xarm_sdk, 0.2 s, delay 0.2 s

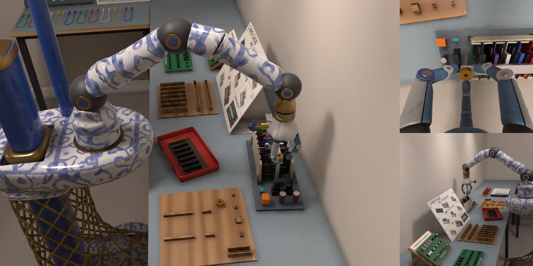R 620 -137 141, 0 1 -100, 59 81 1, 37, tips 0 -26 146, 22 13 146, -23 13 147. Base. Camera 320 -1063 1003, 5 78 -63, 100 -9 -3
arm.set_servo_cartesian([619.9, -136.6, 141.4, 179.6, -0.1, 143.7])
arm.set_gripper_position(218)
arm.move_thumb(0.0, -26.1, 146.3)
arm.move_index(22.5, 12.7, 146.2)
arm.move_middle(-23.3, 13.3, 146.9)
base.move(0.0, 0.0, 0.0)

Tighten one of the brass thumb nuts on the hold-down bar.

arm.set_servo_cartesian([620.3, -136.3, 141.3, 179.7, -0.1, 196.1])
arm.move_thumb(0.0, -26.3, 146.4)
arm.move_index(22.2, 12.5, 146.1)
arm.move_middle(-23.2, 13.3, 146.9)
